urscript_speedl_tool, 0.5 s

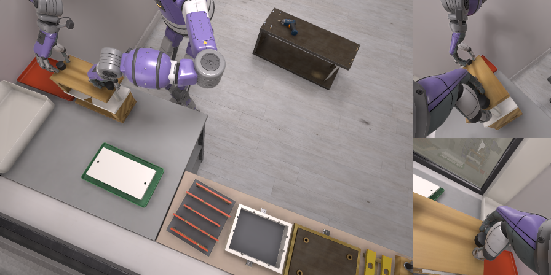R -561 732 582, 1 100 0, -61 0 -79, 43, tips 15 18 124, 21 76 125, 4 76 125, -13 77 122. L -353 733 494, 0 100 0, 91 0 -42, 43, tips 15 -17 124, 22 -75 125, 4 -76 125, -13 -77 122. Base. Camera 1721, 3 94 35, 100 -3 0

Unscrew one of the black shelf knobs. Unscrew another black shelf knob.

speedl(in_tool([0.000, 0.003, 0.000, -0.01, 0.00, 1.41]), a=5) # right
rq_move(181) # right
set_thumb([0.001, 0.021, 0.000]) # right
set_index([0.000, -0.019, 0.000]) # right
set_middle([0.000, -0.020, 0.000]) # right
set_ring([0.000, -0.022, 0.000]) # right
speedl(in_tool([-0.003, 0.003, 0.000, 0.00, 0.00, 1.41]), a=5) # left
rq_move(181) # left
set_thumb([0.000, -0.021, 0.000]) # left
set_index([-0.001, 0.018, 0.000]) # left
set_middle([0.000, 0.021, 0.000]) # left
set_ring([0.000, 0.020, 0.000]) # left
set_base([0.000, 0.000, 0.000])
